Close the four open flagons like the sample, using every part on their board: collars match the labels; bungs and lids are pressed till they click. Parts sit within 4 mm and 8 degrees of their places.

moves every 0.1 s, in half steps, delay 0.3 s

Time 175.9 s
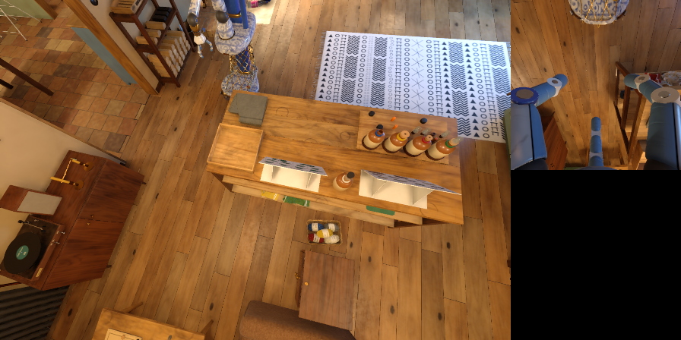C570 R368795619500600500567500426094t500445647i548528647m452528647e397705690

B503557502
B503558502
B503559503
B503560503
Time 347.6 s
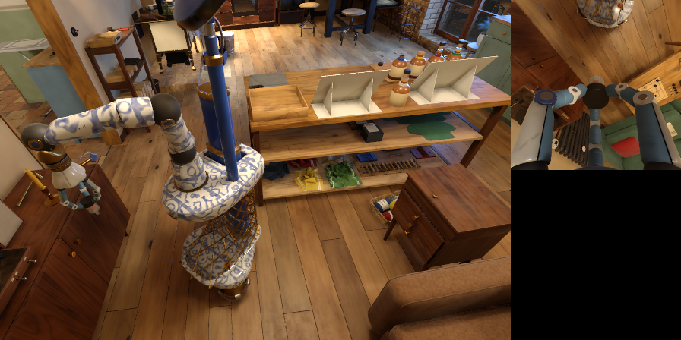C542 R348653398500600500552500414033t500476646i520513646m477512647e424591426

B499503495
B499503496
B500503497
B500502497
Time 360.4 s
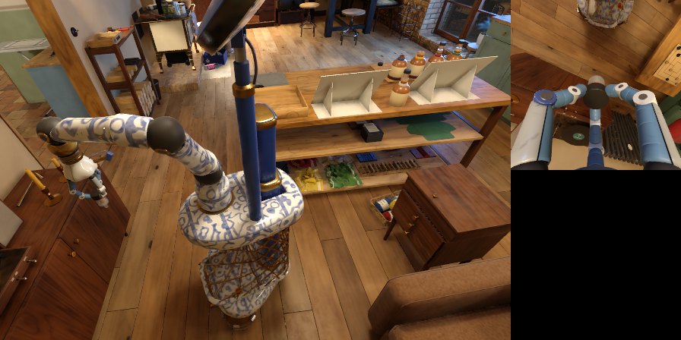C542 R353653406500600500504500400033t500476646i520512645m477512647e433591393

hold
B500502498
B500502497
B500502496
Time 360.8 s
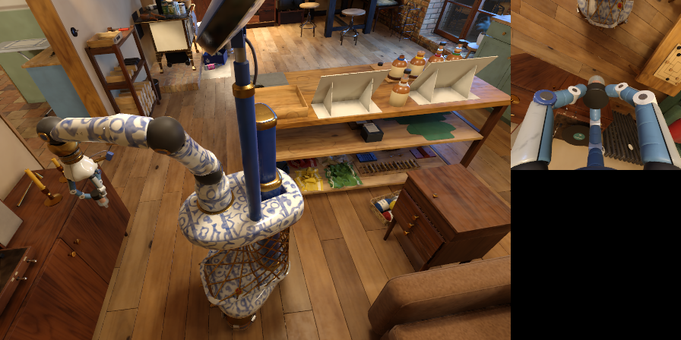C542 R353653406500600500504500400033t500476646i520512645m477512647e433591393

B500503496
B500503496
B500503495
B500504495
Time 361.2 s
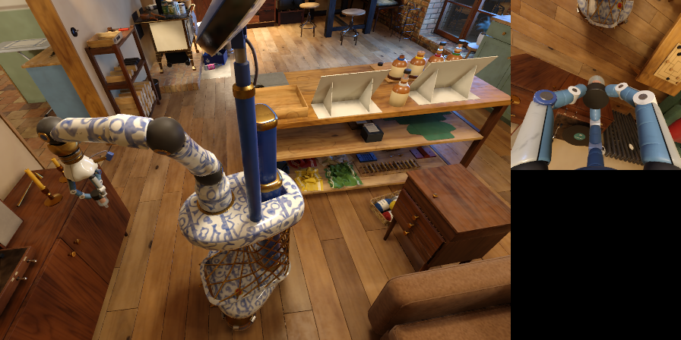C542 R352653406500600500503500400033t500476646i520512645m477512647e433591392

B499504495
B499504494
B499505493
B500505493
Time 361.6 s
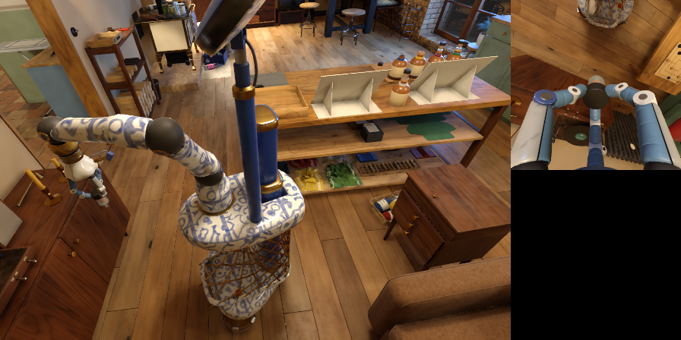C542 R353653406500600500502500400033t500476646i520512645m477512647e433591391

B500505494
B500505493
B499505493
B499505493
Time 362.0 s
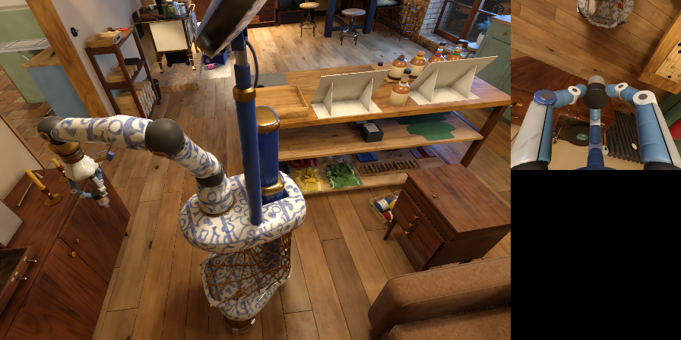C542 R353653406500600500500500400033t500476646i520512645m477512647e433591390

B499506492
B500506492
B500506492
B499505492
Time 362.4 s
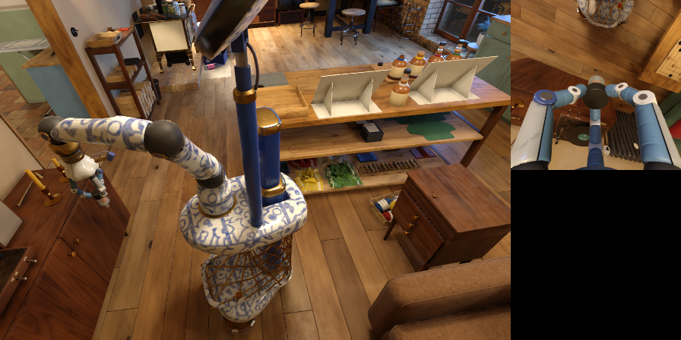C542 R353653407500600500498500400033t500476646i520512645m477512647e433591389

B499505492
B499505493
B500506493
B500506492
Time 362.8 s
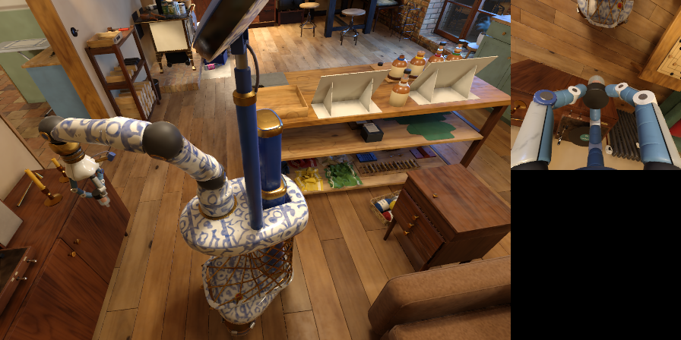C542 R354653407500600500495500400033t500476646i520512645m477512647e433591387

B500506492
B499505493
B499505493
B499505493
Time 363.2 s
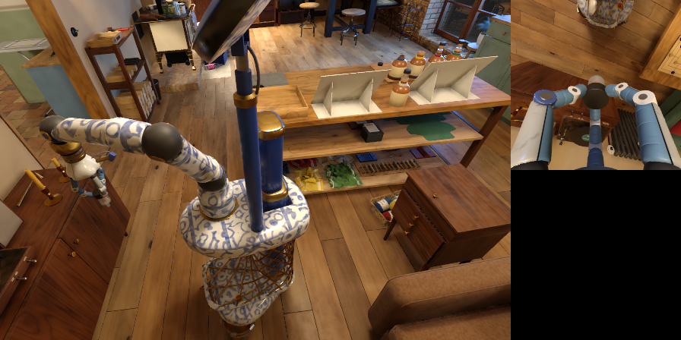C542 R354653407500600500493500400033t500476646i520512645m477512647e432591385

B500505494
B500504494
B500504494
B499504494
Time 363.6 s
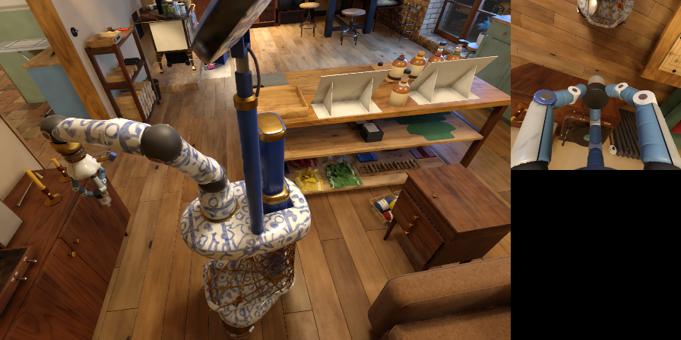C542 R354653407500600500491500400033t500476646i520512645m477512647e432591384

B499504495
B500503496
B500503496
B500503496
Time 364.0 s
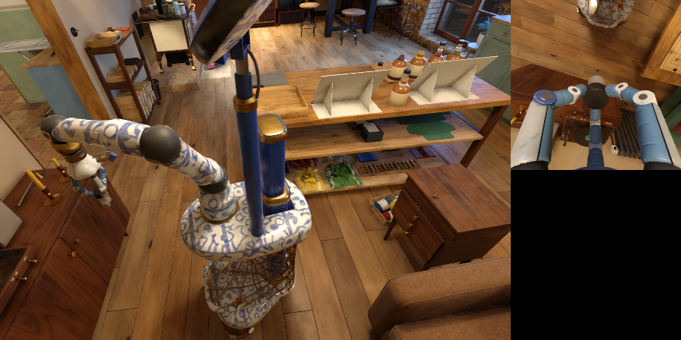C542 R355653407500600500489500401033t500476646i520512645m477512647e432591383

B500502497
B500502497
hold
B499501498
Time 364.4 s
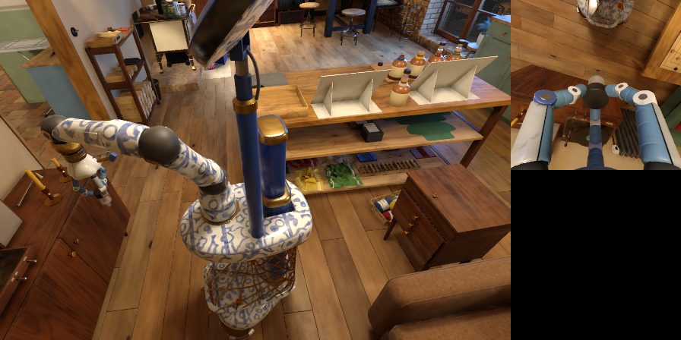C542 R355653407500600500488500401033t500476646i520512645m477512647e432591382

hold
hold
B500502497
B500510487
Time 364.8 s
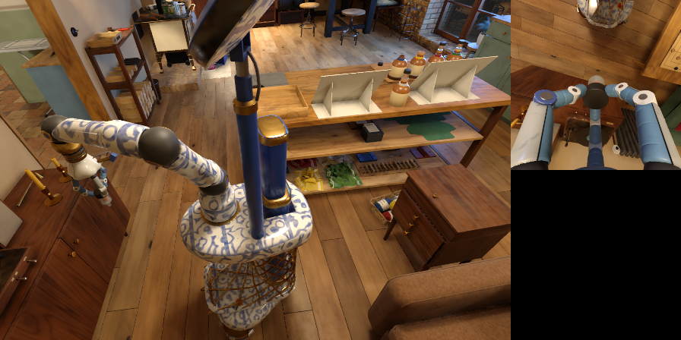C542 R355653408500600500487500401033t500476646i520512645m477512647e432591382

B499519475
B498523468
B498519473
B499510486
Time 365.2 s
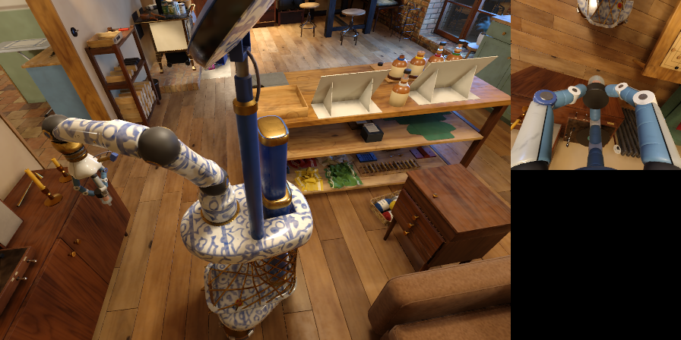C542 R355653408500600500485500401033t500476646i520512645m477512647e432591379

hold
hold
hold
hold
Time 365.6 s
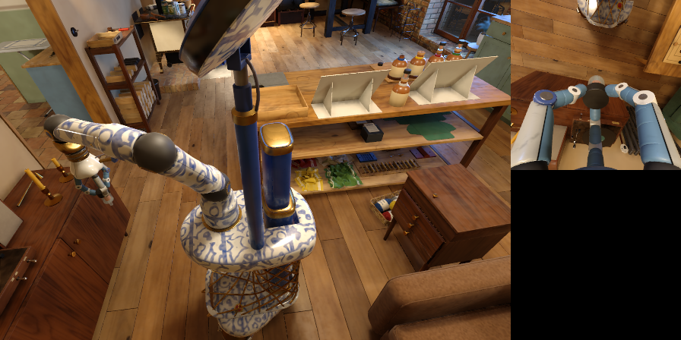C542 R356653408500600500479500402033t500476646i520512645m477512647e431591376

hold
hold
R500500500
R500504500
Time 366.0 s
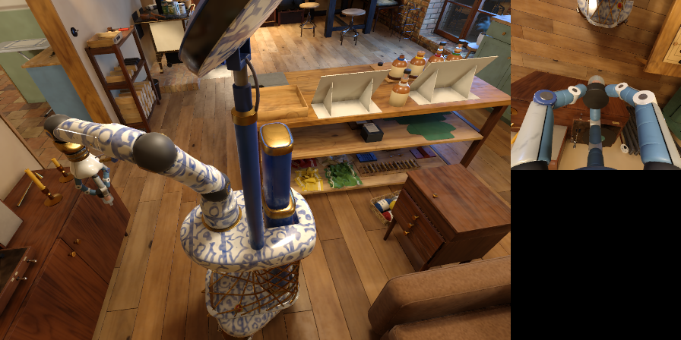C542 R356653408500600500479500402033t500476646i520512645m477512647e431591376

R500510500e500510500
R500516500e500520500
R500522500e500528502
R500530500e500532500
R500536500e500536500
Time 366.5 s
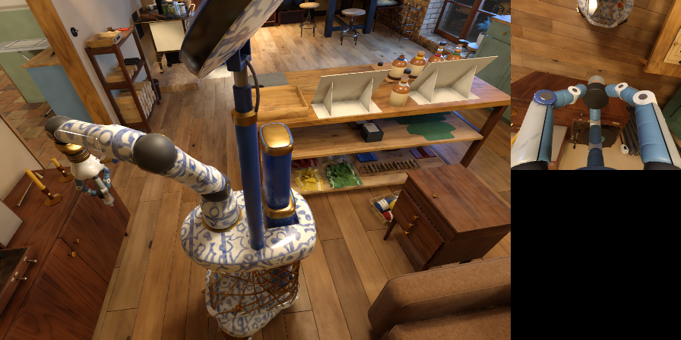C542 R356655408500600500479500402033t500476646i520512645m477512647e431593376

R500542500e500540500
R500548502e500544500
R500552502e500546498
R500550500e500544498
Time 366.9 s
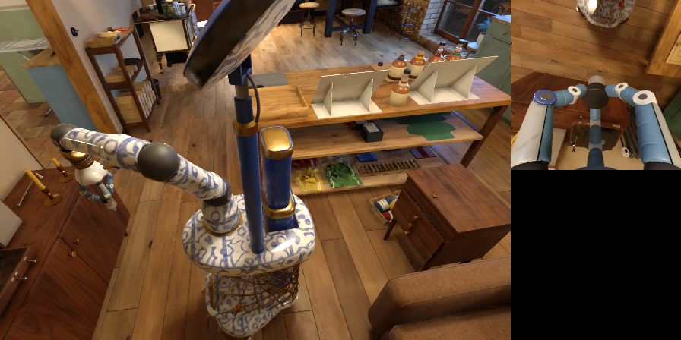C542 R356663408500600500479500402033t500476646i520512645m477512647e431600376

R500542500e500542500
R500542500e500542500
R500542500e500542500
R500542500e500542498
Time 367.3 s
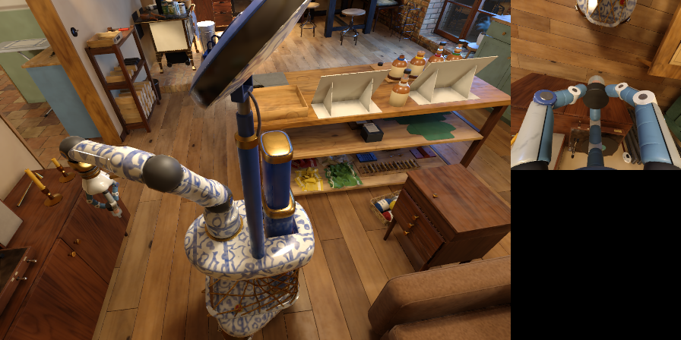C542 R356673408500600500479500402033t500476646i520512645m477512647e431610376

R500538500e500542500
R500540500e500542500
R500540500e502542500
R500542500e500542500
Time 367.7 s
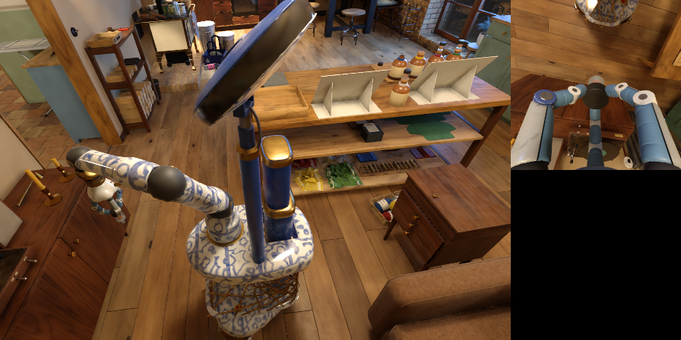C542 R356682408500600500479500402033t500476646i520512645m477512647e431619376

R500542500e500542500
R500540500e500542500
R500538500e502542500
R500542500e500542500
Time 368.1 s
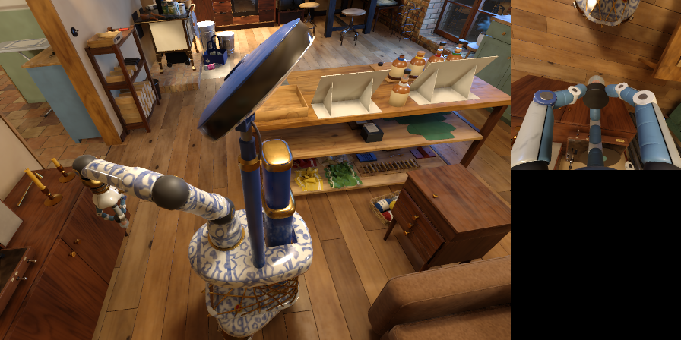C542 R356692408500600500479500402033t500476646i520512645m477512647e431627376

R500544500e500542500
R500542500e500542500
R502540500e502542500
R500540500e502542500
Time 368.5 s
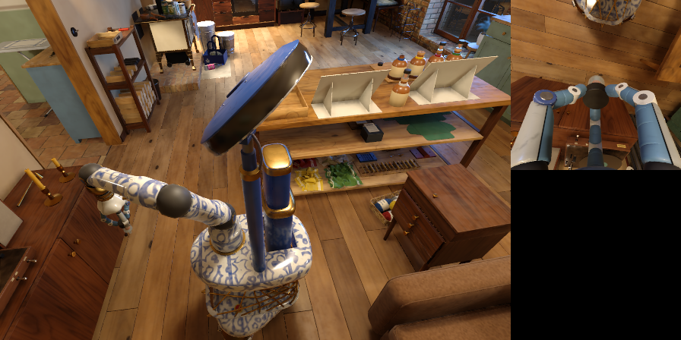C542 R356700408500600500479500402033t500476646i520512645m477512647e431636376

R500542500e500542500
R500542502e500542500
R500540500e500542500
R500540500e500542500
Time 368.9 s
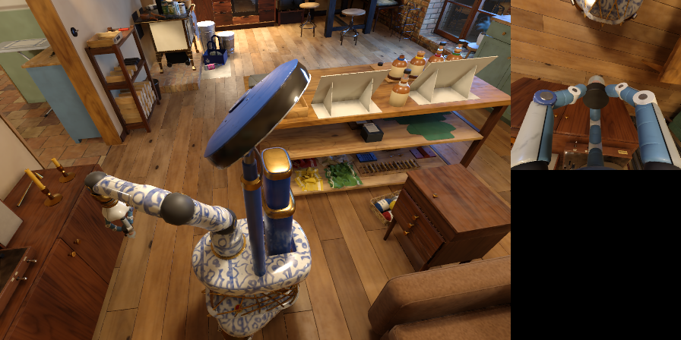C542 R356709408500600500479500402033t500476646i520512645m477512647e431645376

R500542500e500542500
R500542500e500542500
R500542500e500542500
R500540500e500542500
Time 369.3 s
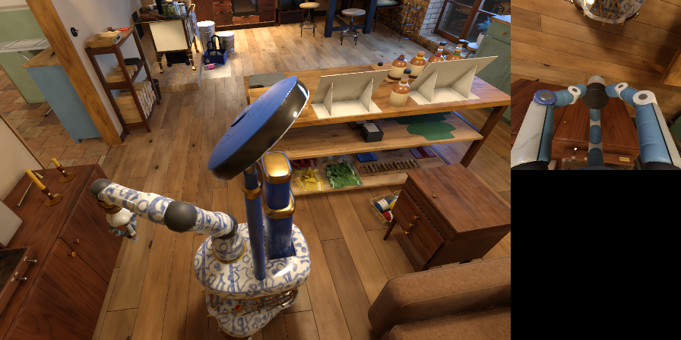C542 R356718408500600500479500402033t500476646i520512645m477512647e431654376

R500540500e500542500
R500540500e500542500
R500540500e500542500
R500542500e500542500
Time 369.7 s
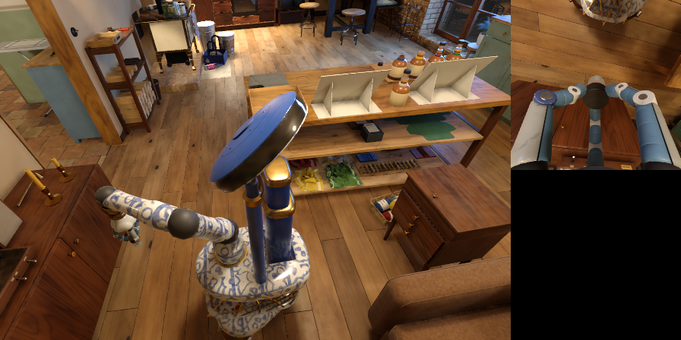C542 R356726408500600500479500402033t500476646i520512645m477512647e431663376

R500540502e500542500
R500540500e500542500
R500542500e500542500
R500542500e500542500
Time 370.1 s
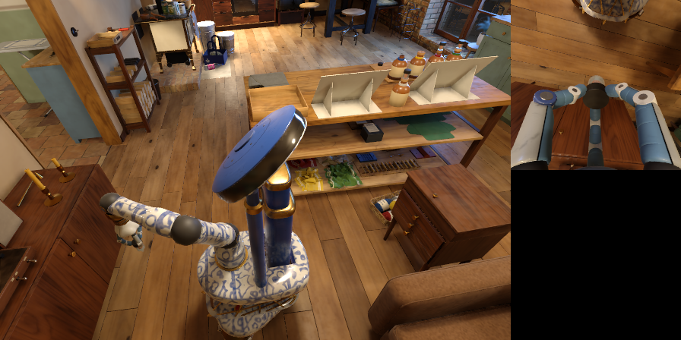C542 R356735408500600500479500402033t500476646i520512645m477512647e431672376

R500540500e500542500
R500540500e500542500
R500538500i481490490m520488489e502540502
R500532500e502540504
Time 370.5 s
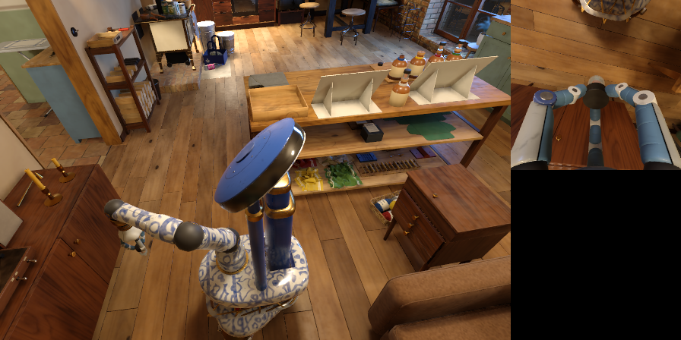C542 R356744408500600500479500402033t500476646i520512645m477512647e431681376

R500524500e502534502
R500518502e500524500
R500512502e500512500
hold
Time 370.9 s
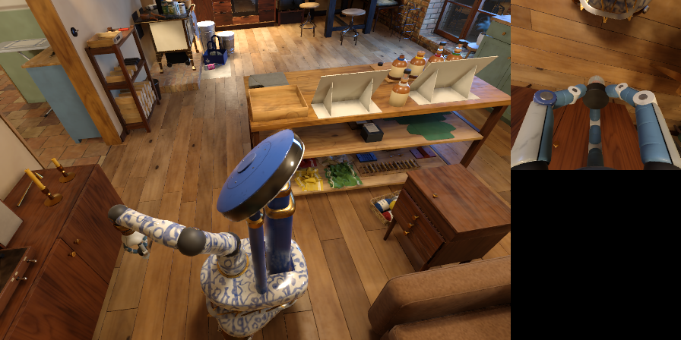C542 R356751408500600500479500402033t500476646i520513645m477511646e431689376

hold
hold
R500504500i482488490m521489490
R500514500e500514500
R500528500e500530500
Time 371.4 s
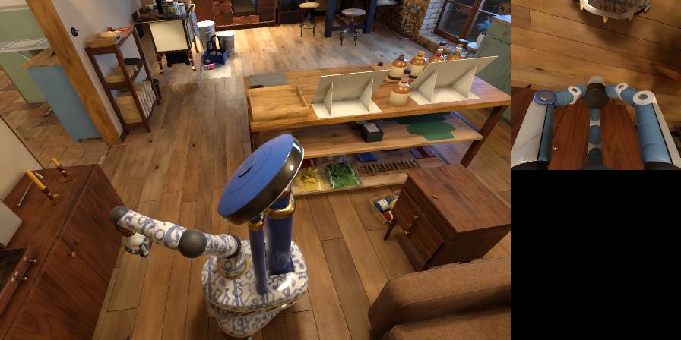C542 R356752408500600500479500402033t500476646i520513645m477511646e431691376

R500542500e500542498
R500552500e500544496
R500552500e500544498
R500544500e500542500
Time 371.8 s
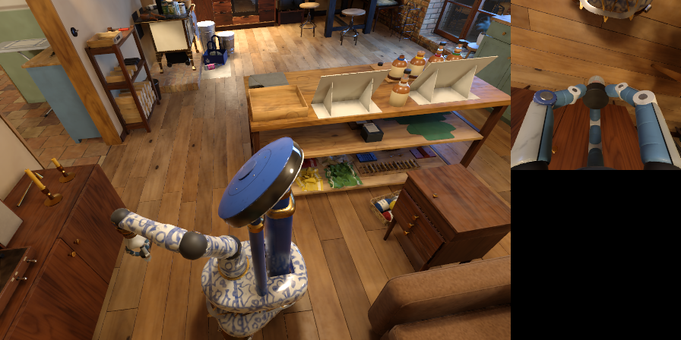C542 R356758408500600500479500402033t500476646i520512645m477512646e431696376

R500540500e500542500
R500542500e500542500
R500540500e502542500
R500542500e502542500
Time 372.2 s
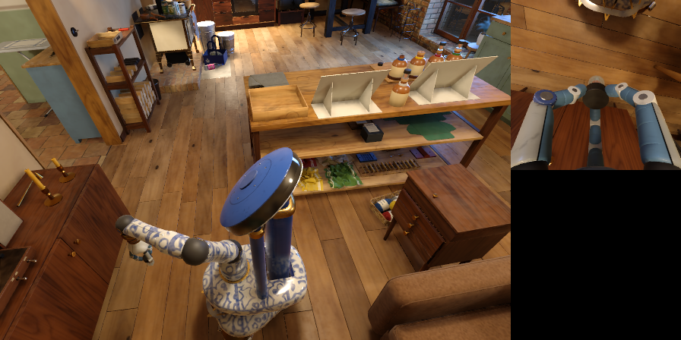C542 R356768408500600500479500402033t500476646i520512645m477512646e431705376

R500542500e500542500
R500540500e500542500
R500530500e502540502
R500518500e502530502
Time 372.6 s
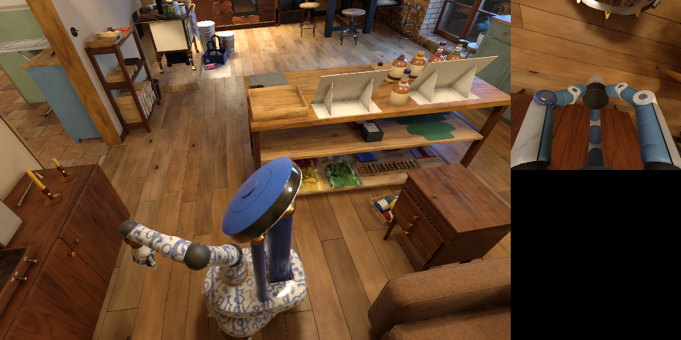C542 R356779408500600500479500402033t500476646i520512645m477512646e431714376

hold
hold
hold
hold
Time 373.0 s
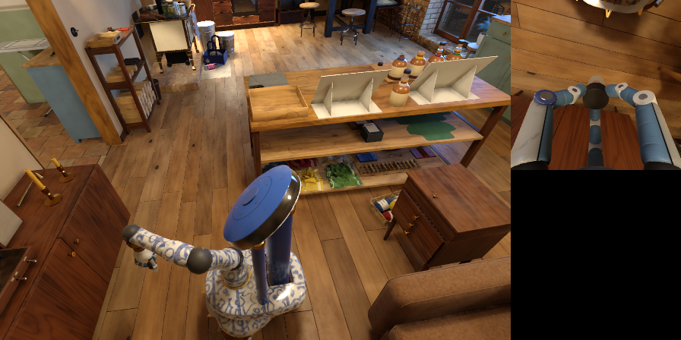C542 R356782408500600500479500402033t500476646i520512645m477512646e431720376

hold
R500502500
R498504496
R492510488498498498500
R484516480496496496500
R476526472496496494500e468518489
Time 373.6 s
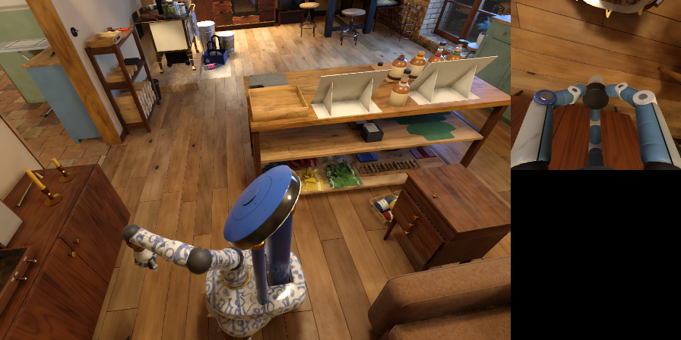C542 R356782408500600500479500402033t500476646i520512645m477512646e431720376

R467536463494496494500e458526483
R459548451492494492500e446534481
R451558439490494488500
R443574427486496484500
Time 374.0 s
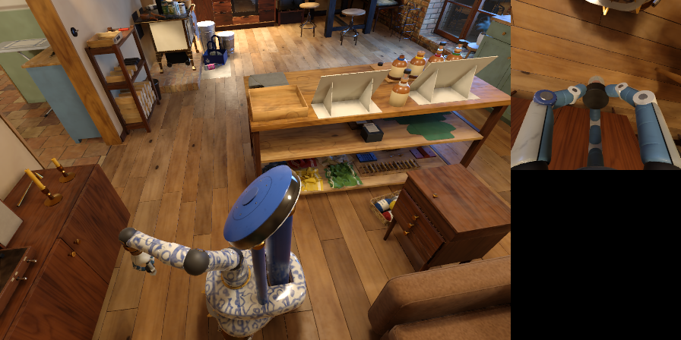C542 R352786403503600498481498402033t500476646i520512645m477512646e424724374

R437590419482500480500
R433604413480508476500e398576506
R433610413476516474500e394582524
R433610417470526473500e397582544
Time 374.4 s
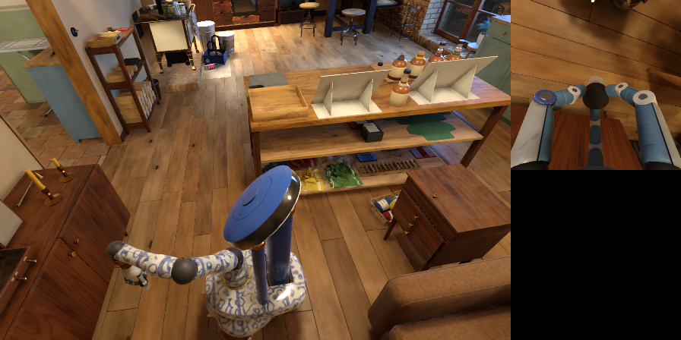C542 R341800390514599490484492402033t500476646i520512645m477512646e407735371

R435608423466538473500e403580562
R437602431460552473500e413576575
R431600437450570473500e429570583
R423596445440594479500e445546583
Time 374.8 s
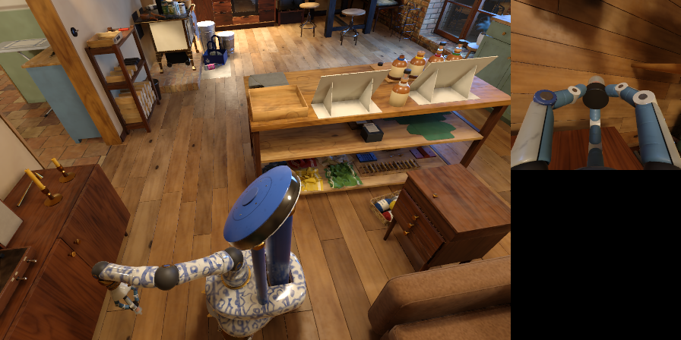C542 R328823371531590471468481407033t500476646i520512645m477512646e385753379

R419590459436610487500e469516575
R430578479442608497500e485498562
R444566499456594505500
R458558515468578509500
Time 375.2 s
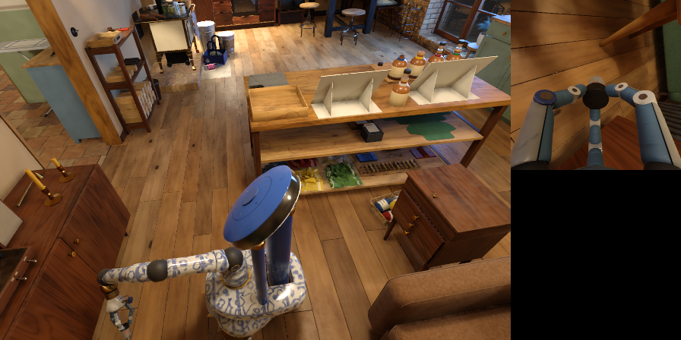C542 R313844357516566427422463449033t500476646i520512645m477512646e373764395

R466556527476566510500e490522514
R473556534480560510500e488534506
R477556540484558512500e488542500
R483558550486556512500e488548502
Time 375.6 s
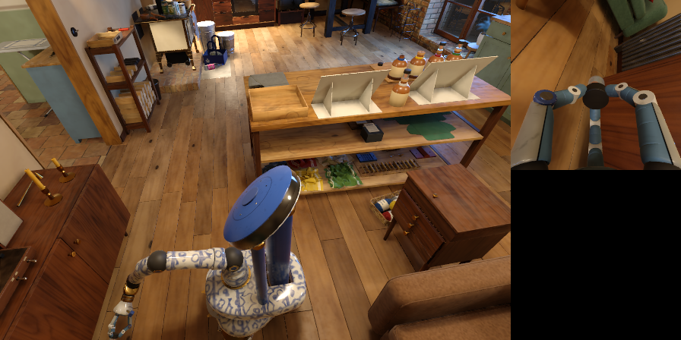C542 R299858358459538417414455522033t500476646i520512645m477512646e371767402

R487562558488554512500e488558502
R493562564490552514500t500516493i481489491m521490491e488570500
R501564570492550514500e492570498
R509562574494548512500e494574500
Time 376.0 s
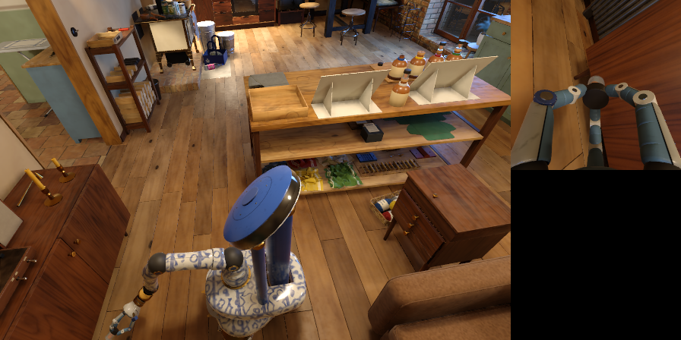C542 R294868367430527434430453554033t500476646i520512645m477512646e368777403

R515560572494546512500e498572500
R519554568496542512500e500572504
R521548562498536510500e502564506
R521538550500528508500e504550502
